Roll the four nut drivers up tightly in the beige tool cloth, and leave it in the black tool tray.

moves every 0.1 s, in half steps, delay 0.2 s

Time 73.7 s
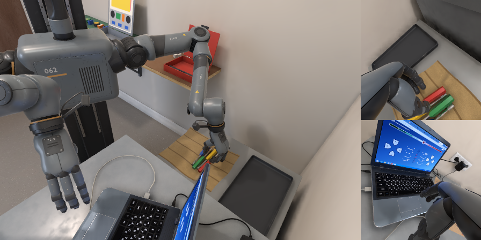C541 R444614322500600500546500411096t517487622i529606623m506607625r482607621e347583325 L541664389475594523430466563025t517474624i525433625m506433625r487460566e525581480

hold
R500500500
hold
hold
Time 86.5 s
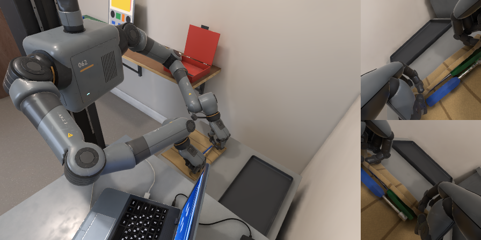C541 R527685383500600500585500447000t517536607i524549608m506545563r486543556e447614332 L555683417500600500431500572000t517464607i524450609m506455564r486457556e497623514

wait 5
R500498500t501506498i500494497 L500498500
Rt501500500i500502499m500499503r500499503 L500496500t500500499i500498499m500501503r500501503
R498496499t500490502i501516501m500500506r500497506 L499496502t500510501i501485500m500502507r500503506
R498496499t500483501i502520500m500498509r500499506 L498496501t500516501i502477500m500500507r500501506
R500494500i502521501m500499508r500499506 L498496499t500516502i502479501m500500506r500501506
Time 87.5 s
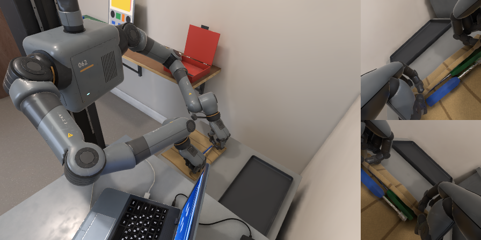C541 R527684383500600500585500447000t517536607i524551608m506545565r487542558e447613332 L555682417500600500431500572000t517464607i524449608m506456565r487458558e497623514

R499492502t500490500m500500505r500500505 L500492500t500511501m500499506r500500506
R495480503m500501503 L497478503t500505500m500500504
R489468507t500499500 L491466510
R475466522498500501500m500500501r500500501 L473468521t500500499
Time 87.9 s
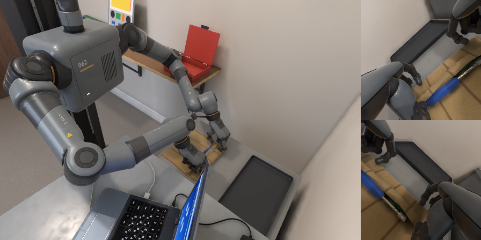C541 R527683383500600500585500447021t517520608i526572609m506543573r487540564e447613332 L555681417500600500431500572022t517480608i526427609m506456572r487460564e497623515

R457476537495500503500 L456478535
R441496551494500505500e515496511 L442494547e466474557
R430512558494500505500e525490520 L430510558e456472562
R427518561493500504500e539478531 L427518561e448472561
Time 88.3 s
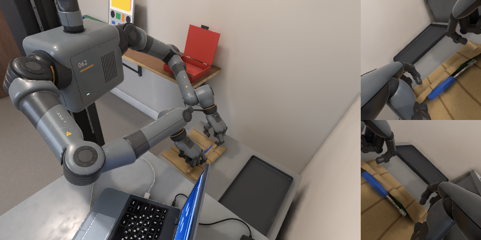C541 R521677388499600498585500447023t517519608i526574609m506544575r487540566e448611331 L549675422500600500431500572024t517481608i526426609m506456575r487460567e494619521

R429518560492500506500e547470539 L430518558e448470555
R442514547492500506500e542472540 L442516547e458474542
R458510533e530478532 L458510533e468480528
R478506516e516488517 L478506516e485488514
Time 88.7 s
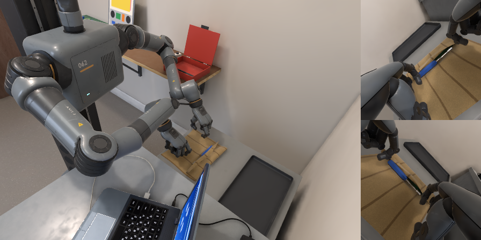C541 R504680402496600493585500447023t517519608i526574609m506544575r487540567e458605340 L533678436500600500431500572024t517481607i526426609m506456575r487460567e481611537

R494502505499500502500
hold
hold
R498516508500502500500e508500515 L501518504500502500500
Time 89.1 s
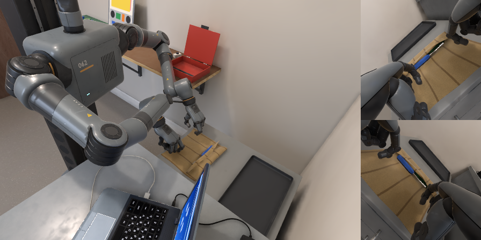C541 R500681406495599491585500447023t517519608i526574609m506544575r487540567e460604342 L529679439500600500431500572024t517481607i526426609m506456575r487460567e480610539

R496534513500506500500e515500527 L505536506500504500500
R497534511e511506524 L505538506500504500500
R498528506500502500500 L503530503
R499524502 L500524500
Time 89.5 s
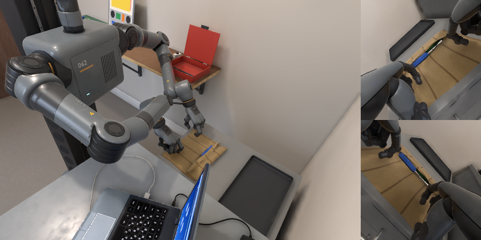C541 R500685407494599491583500445023t517519608i526574609m506544575r487540567e461604345 L529683440500600500432500573024t517481607i526426609m506456575r487460567e479611538

R500520500 L500520500
R500512500 L500514500
L499508502
Ri500501501
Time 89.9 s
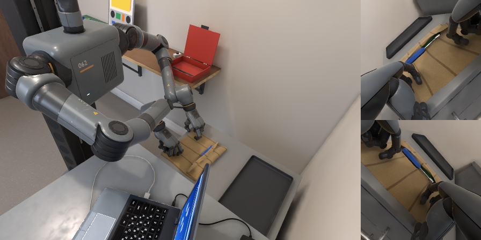C541 R500690408494599491583500444023t517519608i526573608m506544575r487540567e462606347 L530689440500600500433500574024t517481607i526426609m506456575r487460567e478614537

R498508499t500499500
Rt501503500i500498501 Lt500497500i500502501
Rt500505500i499496501 Lt500495500i500504501
hold
Ri500496501 Li500504501
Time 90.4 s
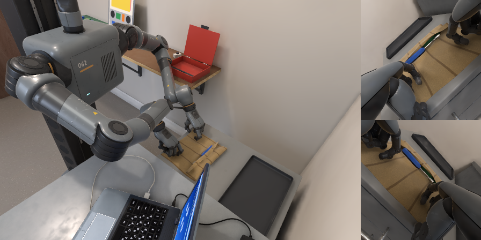C541 R500690408495600492583499444022t517520607i526573608m506544575r487540567e462606347 L530689440500600499433501574022t517480607i526427608m506456575r487460567e478615537

Ri499496501 Li500504501
Lt500498501i500504501
Rt500502500i499497501 Li500504501
Rt501503500i500497501 Lt500497500i500504500
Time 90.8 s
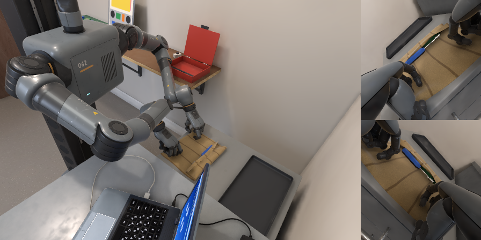C541 R500690408495600492583499444015t517524607i526567608m506544575r487540567e462606347 L530689440500600499433501574015t517476607i526433608m506456575r487460567e478615537

Rt501504500i500497501 L499506504502500501500t500496500i500504500
Ri499497502 Li500504500
Rt500503501i500497502 L501506502t500496501i500504501
Rt500503501i500497502 L501506502i500504501
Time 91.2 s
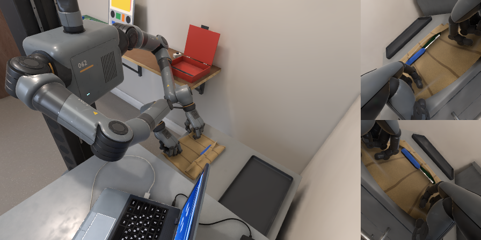C541 R500690408495600492583499444010t518527607i525563608m506544575r487540567e462606347 L529689440500600500433500574010t517473607i525438608m506456575r487460567e478615537

Rt500503500i500496501 Lt500497500i500504500
Rt500503500i500496501 Lt500497500i500505500
Rt500503500i500496501 Lt500497500i500505500
Rt500503500i500496501 Lt500497501
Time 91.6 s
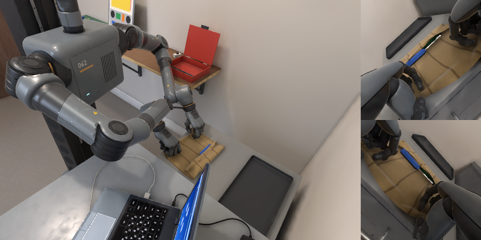C541 R500690408495600492583499444004t518530607i525558608m506544575r487540567e462606347 L529689440500600500433501574004t517469607i525443608m506456575r487460567e478615537

Rt500503500i500496501 Lt500497501i500504501
Rt500503500i500496501 Lt500496500i500504500
Rt500504500i500497501 Lt500496500i500504500
Rt500504501i500497501 Lt500496500i500504499
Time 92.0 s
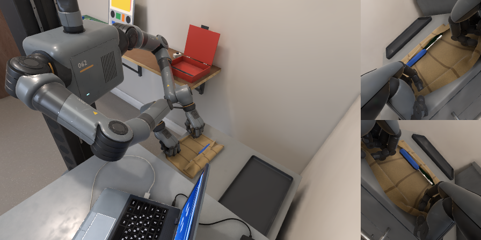C541 R500690408495600492583499444000t518534607i525553608m506544575r487540567e462606347 L529689440500600500433501574000t517466607i524448609m506456575r487460567e478615537

Rt500504501i500497501 Lt500496501i500504500
Rt500504500i500501501 Lt500496500i500499500
Rt500501500 Lt500499499i500501499
Rt500502499i500498499m500500499 Lt501496498i500504498m500500498r500500498
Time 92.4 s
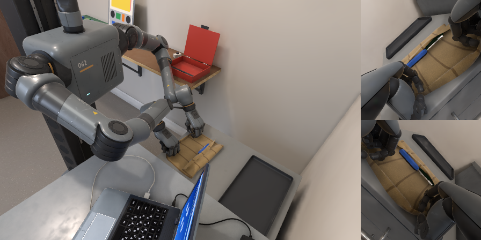C541 R500690408495600492583500444000t517536608i524551608m506544575r487540567e462606347 L529689440500600500433501574000t517464608i524449609m506456575r487460567e478615537

Rt501504498i500495498m500500497r500500497 Lt501494497i500507496m500500497r500500497
Rt501506497i500493497 Lt501493497i499507496
Rm500500497r500500497 Lm500500497r500500497
Rm500500497r500500497 Lm500500497r500500497
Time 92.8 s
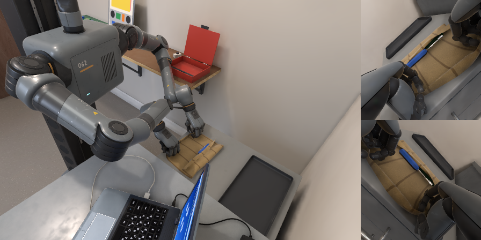C541 R500690408495600492583500444000t518537607i524551608m506544573r487540565e462606347 L529689440500600500433500574000t517464607i524450608m506456572r487460565e478615537

R499502498m500500497r500500497 L501502502m500500497
R504482493m500500497r500500497 L507480498m500500497r500500497
R512456487m500500497r500500497 L515454492m500500497
R523436480m500500497 L523436480m500500497r500500497
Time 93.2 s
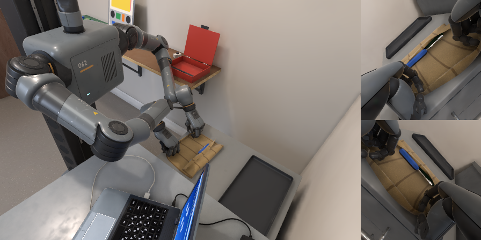C541 R500690408494599492583500444000t517537607i524551608m506544570r487540561e462606347 L529689440500600500433500574000t517464607i524450608m506456569r487460562e478615537

R530430471502500501500t501507497m500500497r500501497 L532430472m500500497r500499497
R544432457505500497500m500500497 L546432458m500500497
R561442445511500493500m500500497e474464448 L562442446m500499498
R569462437511500493500m500501498r500501499e470474449 L571464438r500499499
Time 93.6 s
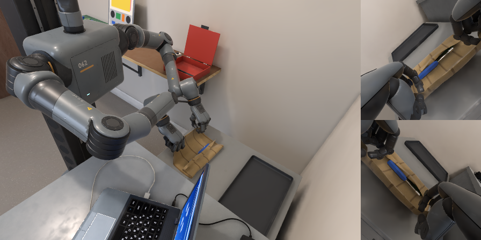C541 R507674401495600493583500444000t517537607i524551608m506544566r487541558e461595339 L537673433500600500433500574000t517464607i524450608m506456565r487459558e487610534

R570484434510500495500e472484460 L572486436m500499499
R571508438r500501499e482500478 L569512439r500499499
R566530443 L563532444
R558542449501500498500 L554542452
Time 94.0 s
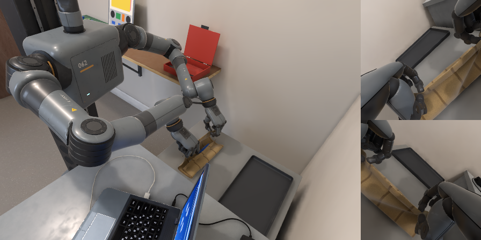C541 R521669389499600500583501444000t517537607i524551608m506545564r487542557e456591332 L550668421500600500433500574000t517464607i524450608m506455564r487458557e496613524

R549544456 L546544460
R538544465 L537542467
R529544473 L530542476
R520542483 L522540484
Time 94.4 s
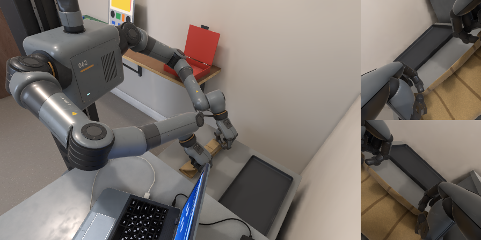C541 R533678378499600500583501444000t517537607i524551608m506545564r486542556e455594332 L562677411499600501433499574000t517464607i524450608m506455563r486457556e502620509

R513534491 L512536489
R506520495 L506520495
hold
R500500500
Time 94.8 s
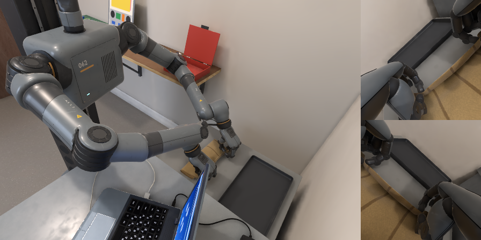C541 R537686375500600500583500444000t517537607i524551608m506545564r486542556e456599334 L566685407500600500433500574000t517464607i524450608m506455563r486457556e503624502

R500500500
hold
hold
hold
